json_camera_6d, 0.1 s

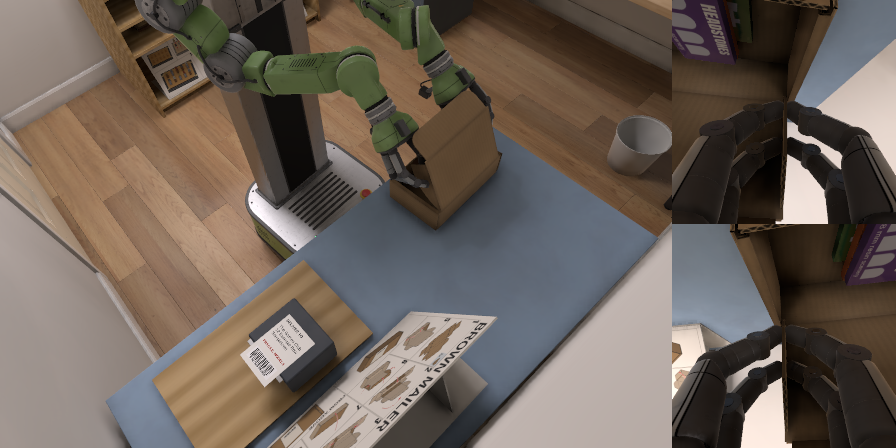R 176 -90 1002, 54 80 25, 77 -59 22, 0, tips 18 -6 146, 18 7 146, -18 7 146, -18 -6 147. L 310 -208 1060, 60 75 28, 65 -66 39, 0, tips 19 7 146, 18 -6 146, -18 -7 146, -18 6 146. Base. Camera 939, -9 -52 -85
{"right": {"position": [0.176, -0.090, 1.002], "rotation": [-0.331, -0.076, 0.941, 0.774, -0.592, 0.224], "gripper": 0.000, "thumb": [0.018, -0.006, 0.146], "index": [0.018, 0.007, 0.146], "middle": [-0.018, 0.007, 0.146], "ring": [-0.018, -0.006, 0.147]}, "left": {"position": [0.310, -0.208, 1.060], "rotation": [-0.474, 0.050, 0.879, 0.646, -0.658, 0.386], "gripper": 0.000, "thumb": [0.019, 0.007, 0.146], "index": [0.018, -0.006, 0.146], "middle": [-0.018, -0.007, 0.146], "ring": [-0.018, 0.006, 0.146]}, "base": [0.000, 0.000, 0.000]}

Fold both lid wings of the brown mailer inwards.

{"right": {"position": [0.174, -0.090, 1.010], "rotation": [-0.261, 0.016, 0.965, 0.769, -0.601, 0.218], "gripper": 0.000, "thumb": [0.018, 0.010, 0.137], "index": [0.018, -0.016, 0.132], "middle": [-0.018, -0.020, 0.132], "ring": [-0.018, 0.021, 0.132]}, "left": {"position": [0.308, -0.207, 1.069], "rotation": [-0.405, 0.141, 0.903, 0.652, -0.648, 0.394], "gripper": 0.000, "thumb": [0.019, -0.011, 0.136], "index": [0.018, 0.020, 0.132], "middle": [-0.018, 0.016, 0.132], "ring": [-0.018, -0.018, 0.132]}, "base": [0.000, 0.000, 0.000]}
